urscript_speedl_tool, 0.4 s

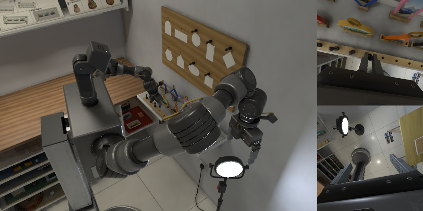R 272 691 590, 0 100 0, 37 0 -93, 110. L -23 1127 1392, 29 94 20, 56 0 -83, 13. Base. Camera 1209, -2 63 77, 100 3 0

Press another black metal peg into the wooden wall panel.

speedl(in_tool([0.000, 0.000, 0.000, 0.00, 0.00, 0.00]), a=5) # right
rq_move(0) # right
speedl(in_tool([0.085, -0.007, -0.147, -0.01, 0.71, -0.02]), a=5) # left
rq_move(255) # left
set_base([0.000, 0.000, 0.000])
